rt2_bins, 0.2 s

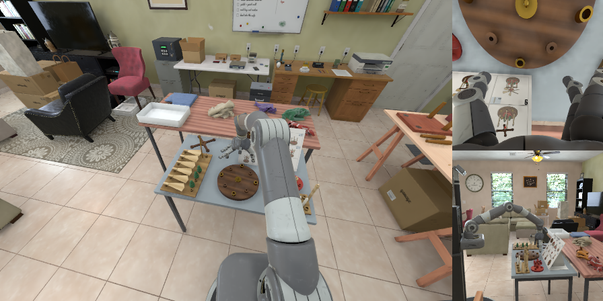R 747 82 88, -1 -1 -100, 18 98 -1, 149, tips 0 -87 176, 30 125 157, 0 85 179, -30 125 157. Base. Head 1 44. Camera 22 159 863, 71 1 -70, 2 -100 0

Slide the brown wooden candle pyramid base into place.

0 129 129 115 128 128 128 4 128 128 128 128 128 128 128 128 128 128 128 128 128 128 128 128 128
